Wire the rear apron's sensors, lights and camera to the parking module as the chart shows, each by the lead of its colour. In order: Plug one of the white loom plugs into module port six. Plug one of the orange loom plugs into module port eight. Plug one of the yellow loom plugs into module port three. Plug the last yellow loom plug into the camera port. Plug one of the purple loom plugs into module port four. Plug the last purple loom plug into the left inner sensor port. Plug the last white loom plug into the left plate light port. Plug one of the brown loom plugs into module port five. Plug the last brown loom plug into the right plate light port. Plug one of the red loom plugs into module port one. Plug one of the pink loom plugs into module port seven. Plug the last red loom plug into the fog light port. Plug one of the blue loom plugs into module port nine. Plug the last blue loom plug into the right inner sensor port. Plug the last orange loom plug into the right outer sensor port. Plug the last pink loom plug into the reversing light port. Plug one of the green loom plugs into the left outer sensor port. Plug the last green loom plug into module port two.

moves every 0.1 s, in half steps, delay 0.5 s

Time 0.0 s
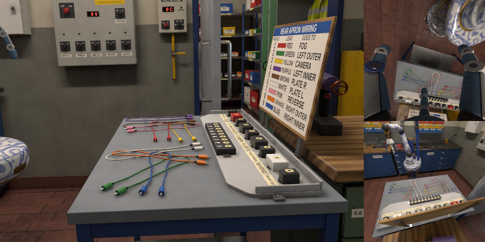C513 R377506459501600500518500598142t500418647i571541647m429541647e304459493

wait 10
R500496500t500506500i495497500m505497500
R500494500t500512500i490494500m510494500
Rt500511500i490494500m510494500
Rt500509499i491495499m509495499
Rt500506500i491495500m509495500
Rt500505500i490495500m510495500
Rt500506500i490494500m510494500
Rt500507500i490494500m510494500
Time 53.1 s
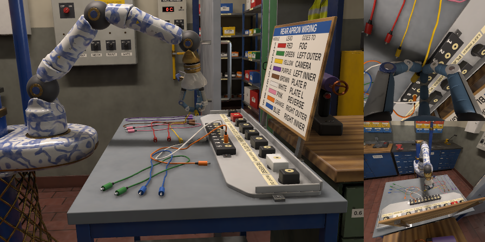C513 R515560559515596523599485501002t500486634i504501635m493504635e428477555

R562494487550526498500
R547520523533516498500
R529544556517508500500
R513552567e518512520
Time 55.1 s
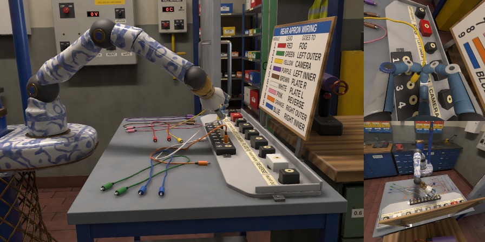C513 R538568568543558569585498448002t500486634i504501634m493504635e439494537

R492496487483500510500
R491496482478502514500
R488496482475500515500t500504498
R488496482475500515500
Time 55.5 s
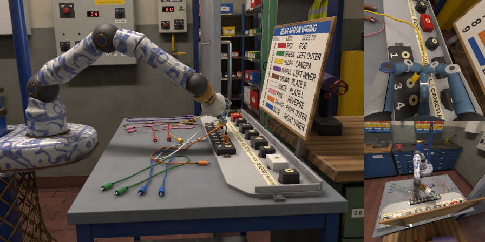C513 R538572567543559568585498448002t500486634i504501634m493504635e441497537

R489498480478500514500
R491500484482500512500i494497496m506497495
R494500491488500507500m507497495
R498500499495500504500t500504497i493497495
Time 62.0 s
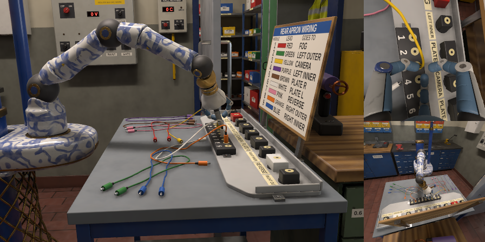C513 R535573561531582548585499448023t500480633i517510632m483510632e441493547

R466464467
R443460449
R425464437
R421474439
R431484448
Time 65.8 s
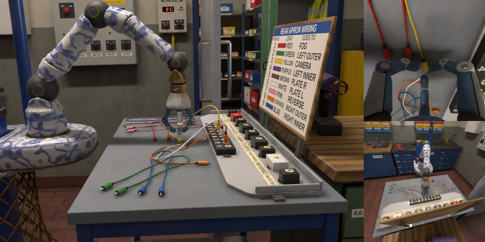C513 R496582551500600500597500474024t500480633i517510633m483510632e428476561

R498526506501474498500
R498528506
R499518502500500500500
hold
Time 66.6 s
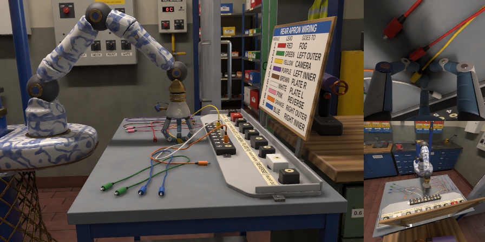C513 R496591554500600501588499548023t500481632i517510632m483510632e431479557

Rt500499501
Rm500501502
hold
Rm499501502
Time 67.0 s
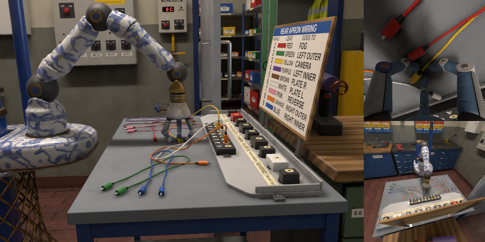C513 R496591554500600500588500548023t500481632i517510632m483510632e431479557

R500504500
Rt500504501i496498501m503498501
Rm504498500
R497504501t500504500i496498500m504498500
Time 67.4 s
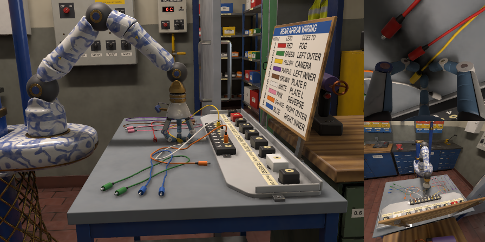C513 R496591554500600500588500548023t500480632i517510632m483510632e431479557

Rt500504500i496498500m504498500
Rt500504500i496498500m504498500
Rt500498500i496498500m499500500
Ri496497500
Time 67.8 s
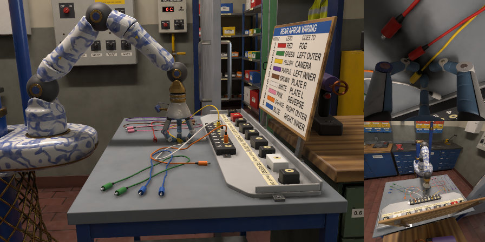C513 R496591554500600500588500548019t500482633i515509633m484509632e431479557

Ri496497500
Ri496498501m499501501
Ri496498501
Ri496498501
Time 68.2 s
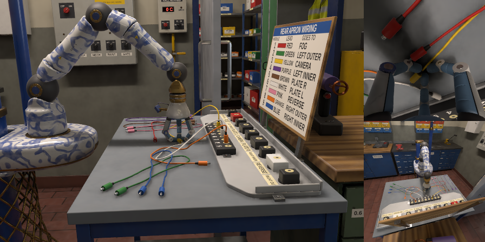C513 R496591554500600500588500548011t500486633i511507632m488507632e431479557

Ri496498501
Ri496497501
Rt500501500i500499500m501500500
Rt500504499i498498497m504498498
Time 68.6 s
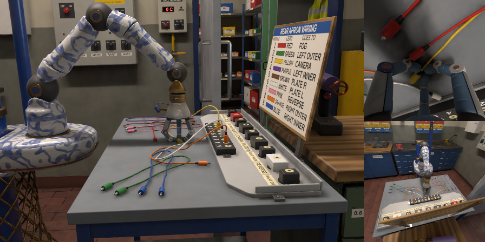C513 R496591554500600500588500548010t500484632i506504632m487507632e431479557

hold
R501500498
R501494498
R500488500i498498499m501499500
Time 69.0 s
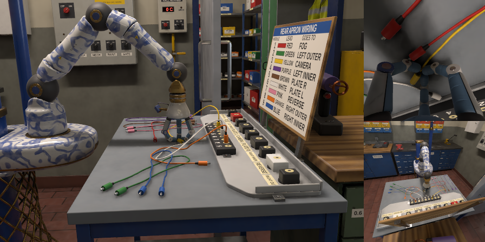C513 R496591554500600500588500548007t500483632i502501632m487507632e431479557

R500480500t500501500
R500474500
R500466500t500502499
R500466500
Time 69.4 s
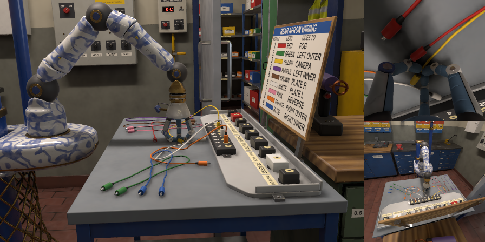C513 R496591554500600500588500548004t500485632i502502631m489507631e431479557

R500480500
hold
hold
hold
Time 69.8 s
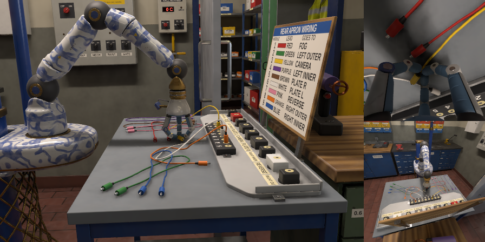C513 R496586554500600500588500548004t500485632i502502632m489507632e428477557

hold
hold
hold
hold
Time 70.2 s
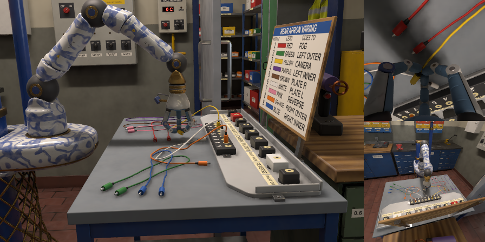C513 R496583554500600500588500548004t500485632i502502632m489507632e427476557

hold
hold
hold
hold
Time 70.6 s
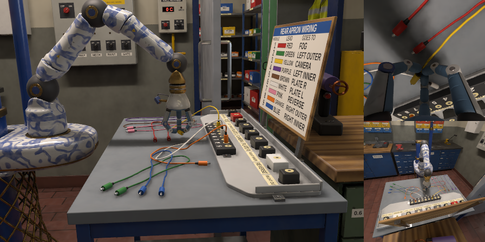C513 R496583554500600500588500548004t500485632i502502632m489507632e427476557

hold
hold
R504464498
R511426498501504498500
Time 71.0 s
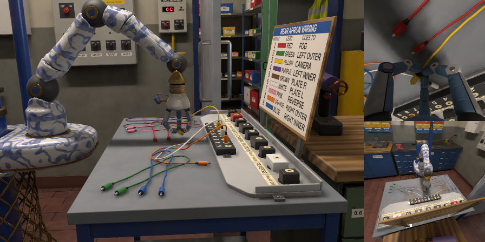C513 R496583554500600500588500548004t500485632i502502632m489507632e427476557

R529406496506516492500
R552404492511530483500
R569416487520546475500
R582434486529562469500
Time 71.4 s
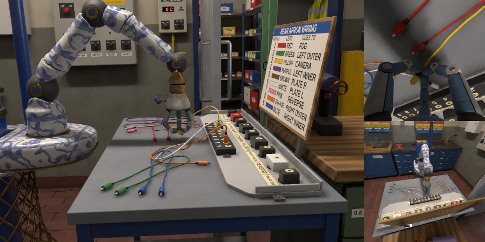C513 R496582554500600500588500548004t500485632i502502632m489507632e426475557

R591454484538570465500m502499499
R593468484545572466500t500503499i497498498m502498499
R591478480553570468500
R591482477559566470500i497497498m502498499
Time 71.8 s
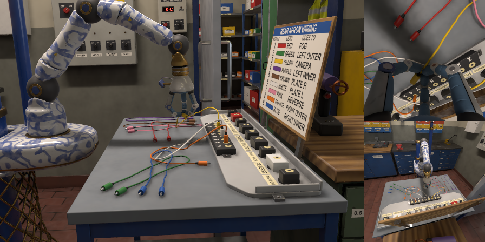C513 R504562553509599506594489533004t500485632i502502632m489507632e422472556

R594480469566564475500
R595478463569558477500m503498498
R599482465562546480500
R600492471552536484500
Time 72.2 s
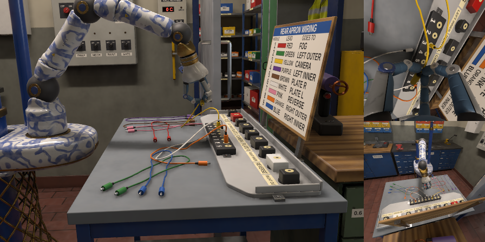C513 R524552550539589522591466477004t500486632i502502632m489507632e424474550

R597522496538524490500
R589552522523514491500
R567566536511506495500
R543566539
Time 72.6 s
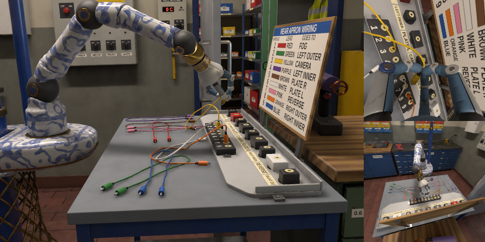C513 R545547544566566536563477426003t500486632i502502632m489507632e430483539

R525554534
R516538526m502498499
R507520514i498498498
hold
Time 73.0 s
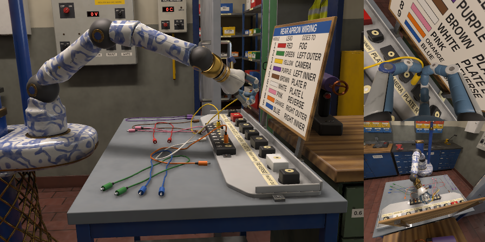C513 R565552545575553540551492414003t500486632i502502632m490507632e442500537

hold
hold
R488514492
R479526485
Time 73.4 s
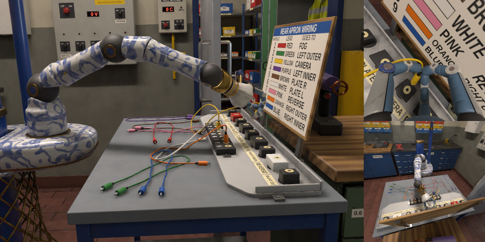C513 R570562551575552540550493414003t500486632i502502632m490507632e446506539

R486526485
R498524492
R506524495
R506522495
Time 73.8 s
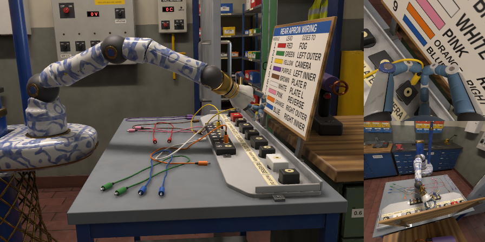C513 R570564551575552540550493414003t500486632i502502632m490506632e446506538

R499514494497500505500
R493502493494500508500
R487496491493500514500
R485496487490500518500i497498498
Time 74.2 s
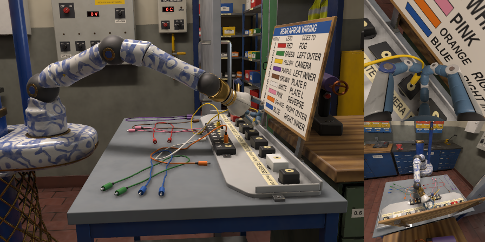C513 R568569548576552540550493414003t500486632i502502632m490506632e446508535

R482496488489500519500
R480498486489500519500
R482500488489500519500
R485500490492500516500t500503499
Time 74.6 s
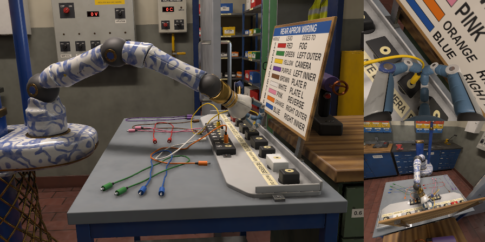C513 R567571547572558538551493414003t500486632i502502633m490506632e447508538

R492502494495500511500i496497497m503498498
hold
hold
hold
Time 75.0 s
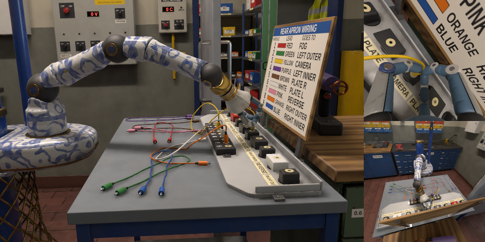C513 R563570544564570533552493415003t500486632i502502633m490506632e447506543

R500508500t500506497i493495495m506497496
R500514500t500507496i492494493m508496495
R501520498i491494492m508495494
R504524498t500508496m508495494
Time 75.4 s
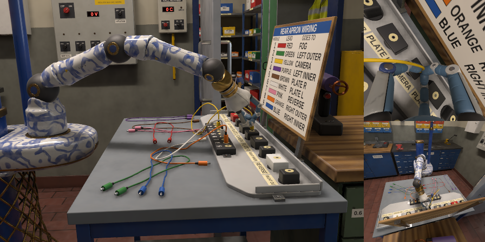C513 R562570543560573532552494415003t500486632i502502632m490506632e448506544

R507526500t500508496i490493492m509495494
R508528503t500509495i489493492m509495494
R504530508i489493492
R499530509t500510494i488492491m510495493
R495528504
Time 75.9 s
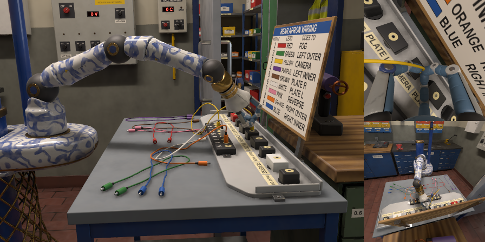C513 R562571543561573532552494415002t500486632i501502631m491505631e448507544

R494520498
R495520494
R498520492
R502520494
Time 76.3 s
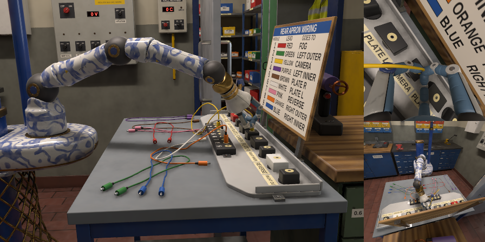C513 R563572544561573532552494415001t500487632i502501631m491505630e448508544

R502522497
hold
hold
R499520497
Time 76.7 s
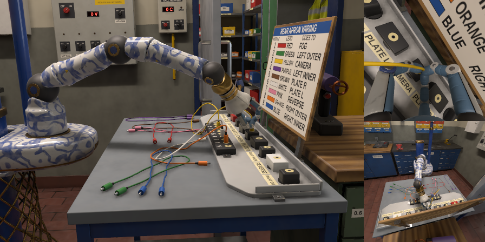C513 R562572544561573532552494415001t500487632i502501631m492505630e448507544

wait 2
R499510497t500508495i489494493m508495495
R499500497t500507496i491495494m506496496
R499496497t500506497i493496496m505497498
R499494497t500505497m504498498
R501496498t500503498i499499498m502500499
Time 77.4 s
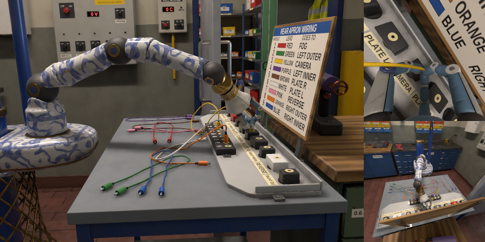C513 R563572544561573532552494415001t500487632i502501631m492505630e448508544

Rt500498499i508505500m496503500
Rt500494500i515509501m493505501
Rt500494500i516508501m493504501
Rt500496500m495503501
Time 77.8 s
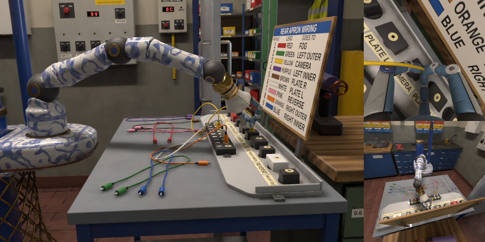C513 R562572544560574532552494415001t500486633i502501632m491505631e448507544

Ri504502500
hold
hold
hold
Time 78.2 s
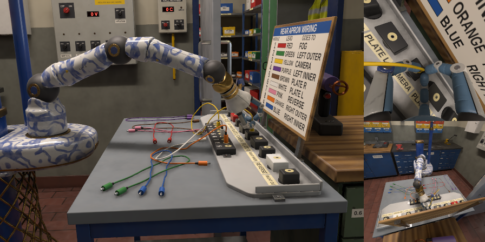C513 R563571544560573532552494415019t500481633i513508632m485509632e448507544

R496496499
R477480491
R453462480
R425452471e445412492
R408454469
R407462470
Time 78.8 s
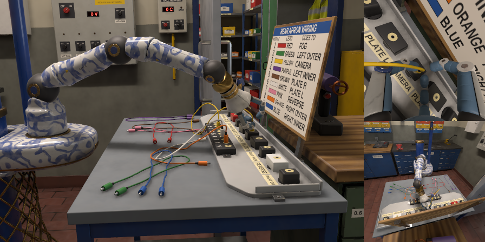C513 R562571544560573532552494415025t500480633i518510632m483510632e448506544

R416474474
R450488485
R483496496
hold
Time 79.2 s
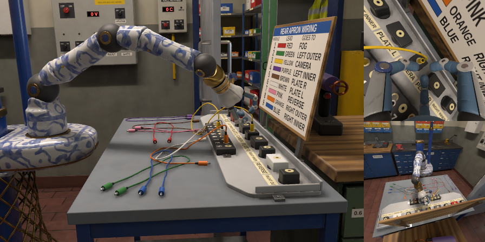C513 R551563539561573531552494415025t500480633i518510632m483510632e437489542

hold
R478496519
R457492538497498501500
R450494556487488501500
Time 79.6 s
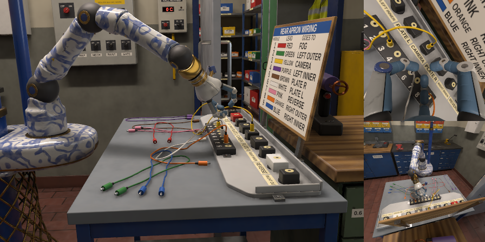C513 R536559535561573531552494415025t500480633i518510632m483510632e428480540

R454502563474474502500
R461504565462458503500
R463504562456448504500
R466504557452440506500
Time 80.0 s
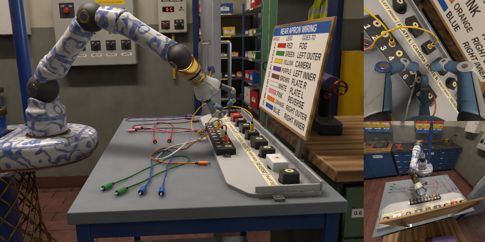C513 R533558537560573532552494415025t500480633i518510632m483510632e425477542

R470504555450432509500
R473502554453430512500
R472506551458428512500
R473506550462426513500
